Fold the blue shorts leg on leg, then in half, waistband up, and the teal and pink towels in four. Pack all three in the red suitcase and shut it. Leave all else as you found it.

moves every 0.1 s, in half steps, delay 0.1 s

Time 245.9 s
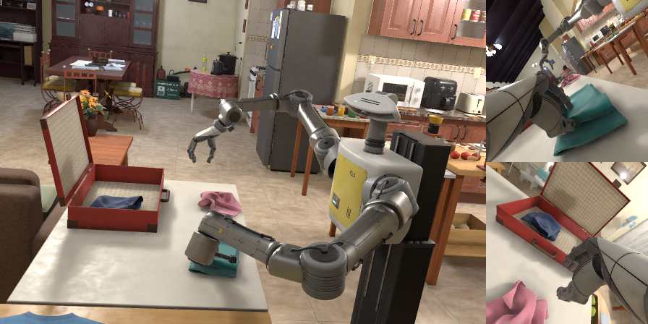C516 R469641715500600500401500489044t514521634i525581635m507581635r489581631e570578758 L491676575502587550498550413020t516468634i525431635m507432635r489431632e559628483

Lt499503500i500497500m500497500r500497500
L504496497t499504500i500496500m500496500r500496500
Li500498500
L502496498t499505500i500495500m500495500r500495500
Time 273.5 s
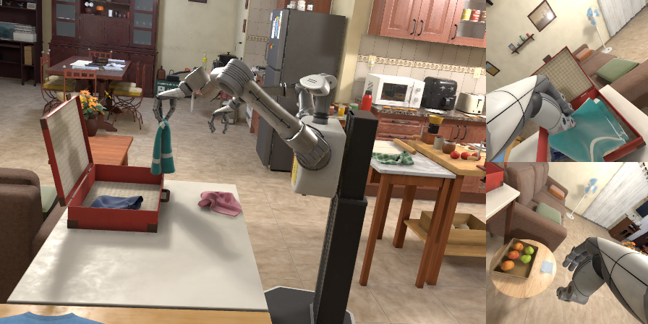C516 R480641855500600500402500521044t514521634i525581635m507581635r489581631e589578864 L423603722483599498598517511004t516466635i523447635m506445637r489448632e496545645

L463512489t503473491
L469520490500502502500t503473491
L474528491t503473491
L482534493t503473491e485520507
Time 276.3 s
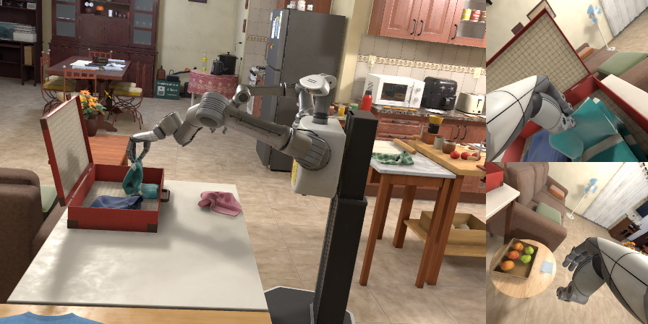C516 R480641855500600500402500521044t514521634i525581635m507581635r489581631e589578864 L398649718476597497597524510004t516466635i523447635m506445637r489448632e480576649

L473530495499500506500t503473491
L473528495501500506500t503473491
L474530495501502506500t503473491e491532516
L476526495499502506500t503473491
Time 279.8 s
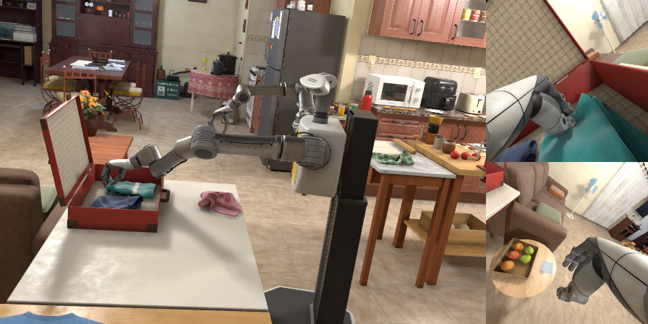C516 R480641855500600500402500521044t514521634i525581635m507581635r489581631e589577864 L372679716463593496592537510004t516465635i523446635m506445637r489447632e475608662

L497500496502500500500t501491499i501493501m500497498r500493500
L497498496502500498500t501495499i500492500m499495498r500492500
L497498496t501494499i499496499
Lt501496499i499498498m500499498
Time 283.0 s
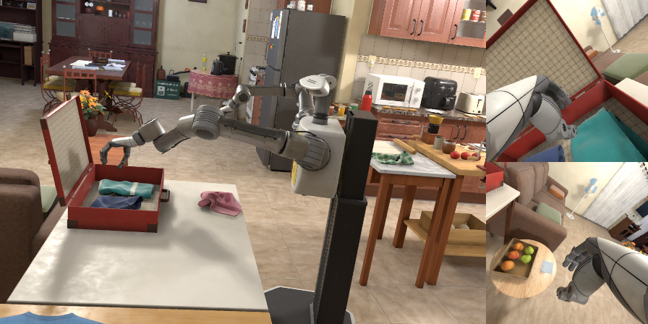C516 R480641855500600500402500521044t514521634i525581635m507581635r489581631e590578864 L377655714471596497595529510043t514479634i525420635m507420635r489419631e476588655

L513490495500500498500
hold
hold
hold
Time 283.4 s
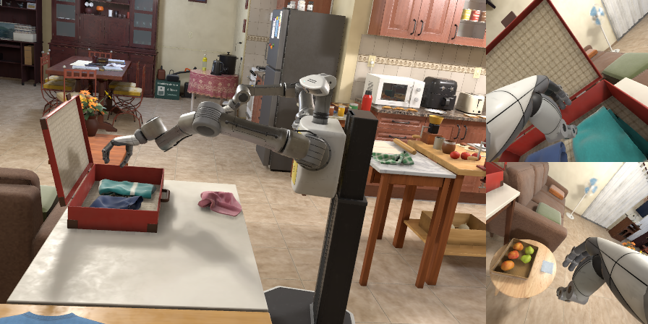C516 R480641855500600500402500521044t514521634i525581635m507581635r489581631e589578864 L379653713472596497596528510044t514479634i525419635m507419635r489419631e477584654

B496499504
B485497515
B470493529
B457490541
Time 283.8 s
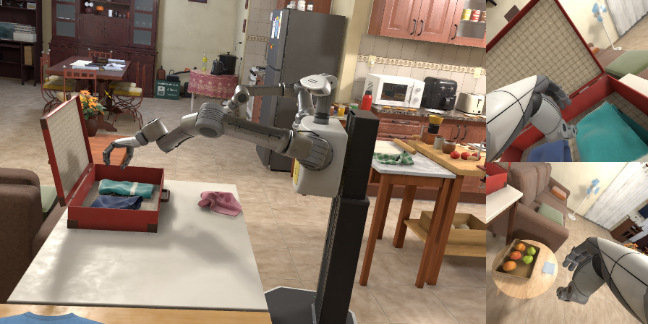C516 R479641851500600500402500518044t514521634i525581635m507581635r489581631e589578864 L382654707473596496595527513044t514479634i525419635m507419635r489419631e481584652

B448488550
L506494499 B444487555
B444486556
B448487551
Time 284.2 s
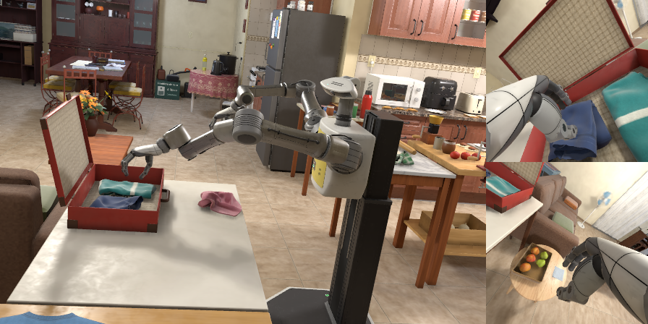C516 R483640835500600500400500503044t514521634i525581635m507581635r489581631e590577864 L410652678473596492592528527044t514479634i525419635m507419635r489419631e512584639

B456490542
B469493531
B484496517
hold
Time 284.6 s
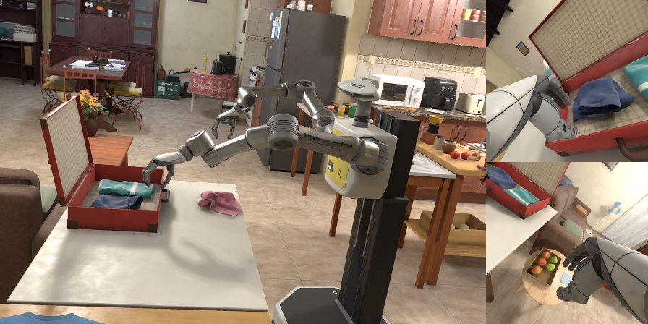C516 R487640824500600500400500492044t514521634i525581635m507581635r489581631e588578865 L432652659474596489588528537044t514479634i525419635m507419635r489419631e541585632

hold
L502498498
hold
hold
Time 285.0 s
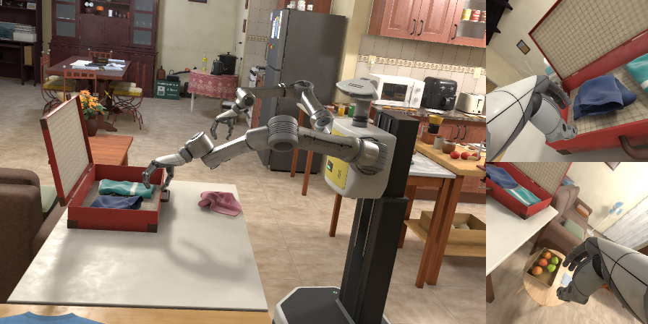C516 R486641823500600500400500491044t514521634i525581635m507581635r489581631e588578865 L431654659475596489588528538044t514479634i525419635m507419635r489419631e543585631

hold
hold
hold
hold
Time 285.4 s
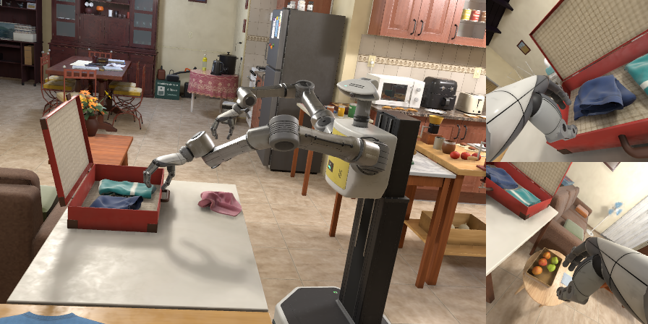C516 R486641824500600500400500491044t514521634i525581635m507581635r489581631e589578865 L432653659475596489588528537044t514479634i525419635m507419635r489419631e543584631

L506496501
L520496508502506498500
L538498515501512496500
L556498523503518495500
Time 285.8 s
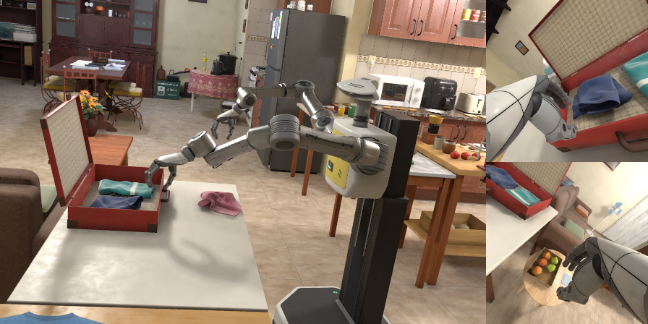C516 R486641824500600500400500491044t514521634i525581635m507581635r489581631e589578865 L433653660475596490589527536044t514479634i525419635m507419635r489419631e543583630

L570498531503522493500e523470465
L576498533502526491500
L579500535502526489500
L576500533502526489500
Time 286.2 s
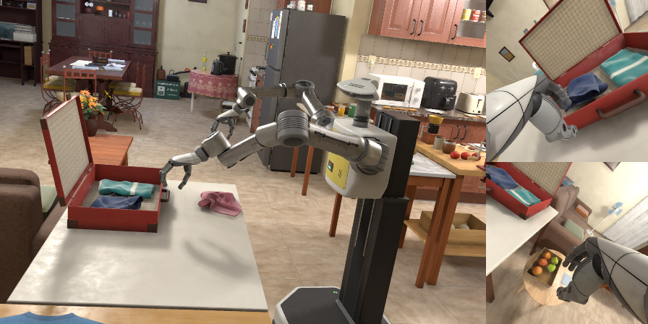C516 R486641824500600500400500491044t514521634i525581635m507581635r489581631e589578865 L449653667478597495595522520044t514479634i525419635m507419635r489419631e548578622

L576500533502524489500e523478473
L576500533502524489500e520480478
L578502531502526489500e520480480
L578504531502526491500e519482482
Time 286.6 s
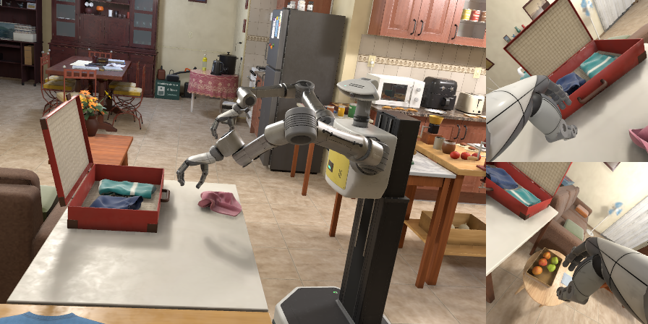C516 R486641824500600500400500491044t514521634i525581635m507581635r489581631e589578865 L465654675484599499599516502044t514479634i525419635m507419635r489419631e554573615

L578506531500524492500
L577510529500524490500
L577516527500524490500
L575524528500524490500
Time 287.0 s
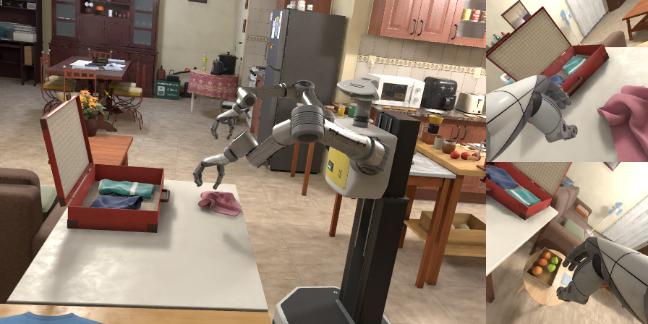C516 R486641824500600500400500491044t514521634i525581635m507581635r489581631e588578865 L481656682490599501598510484044t514479634i525419635m507419635r489419631e558570610

L573530528498524490500e501504496
L571534526498524492500e499506496
L570534524498522492500
L563534520498520492500
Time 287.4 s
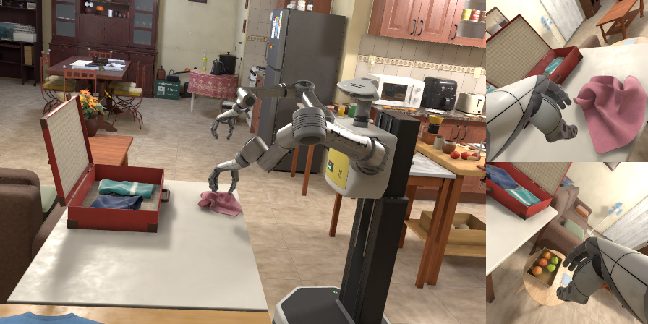C516 R486641824500600500400500491044t514521634i525581635m507581635r489581631e588578865 L497662688496600501594504467044t514479634i525419635m507419635r489419631e559572608

L552530516499516494500
L539524512499512496500
L528516508499508496500
L515508503
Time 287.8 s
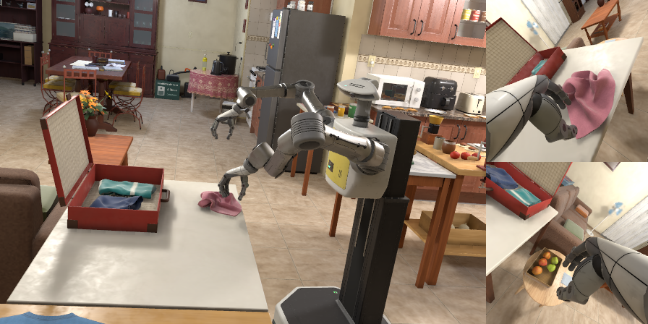C516 R486641824500600500400500491044t514521634i525581635m507581635r489581631e588578865 L507668692499600500590501457044t514479634i525419635m507419635r489419631e558575607

L508502500500502500500
L504498499
hold
hold
R503498493498500500500
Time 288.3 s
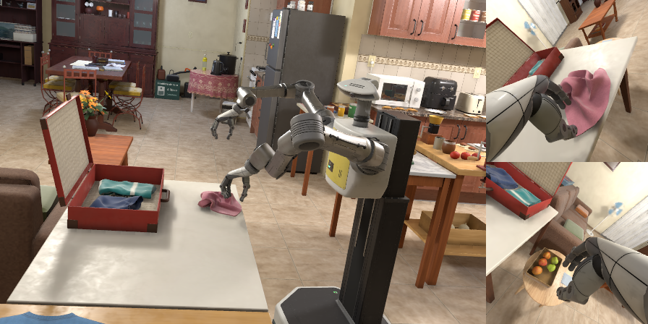C516 R486641824500600500400500491044t514521634i525581635m507581635r489581631e588578865 L508669692500600500590500456044t514479634i525419635m507419635r489419631e558576607

R504502479490502500500
R504504458481504498500
R506506438470506494500
R506506419460510492500
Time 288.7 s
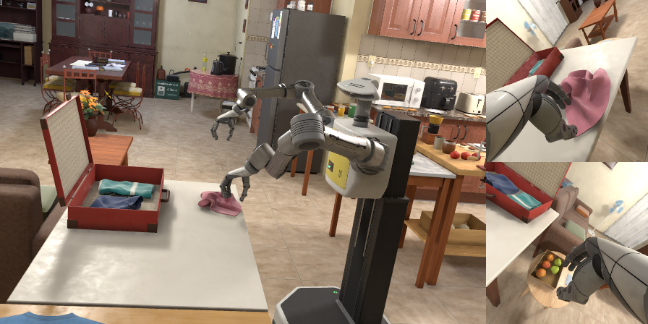C516 R487642819501600493400500493044t514521634i525581635m507581635r489581631e588578865 L508669692500600500590500456044t514479634i525419635m507419635r489419631e558576607

R509504402449514488500
R510498390440518484500
R510492381432524477500
R507484376425530471500e462524494
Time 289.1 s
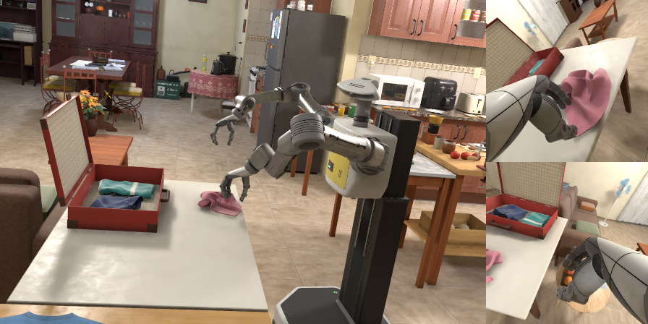C516 R488642797507590458400508502044t514521634i525581635m507581635r489581631e583582865 L508669692500600500590500456044t514479634i525419635m507419635r489419631e558576607

R505474376419536462500
R497464384415542454500
R487462398411548445500
R473460416409552437500e457540490
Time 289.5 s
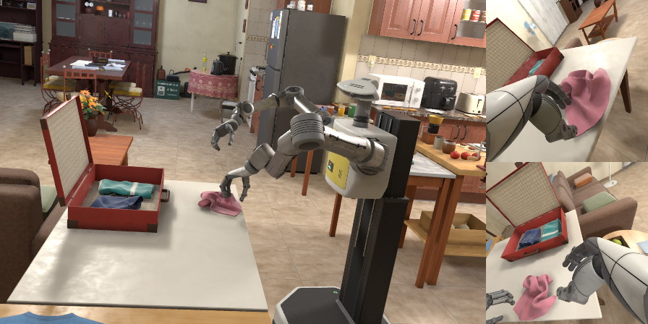C516 R489637773510556418407535512044t514521634i525581635m507581635r489581631e575587863 L508669692500600500590500456044t514479634i525419635m507419635r489419631e558576607

R456464434410558431500e454534485
R442472455415562425500
R431486473418564421500
R425502491422566418500
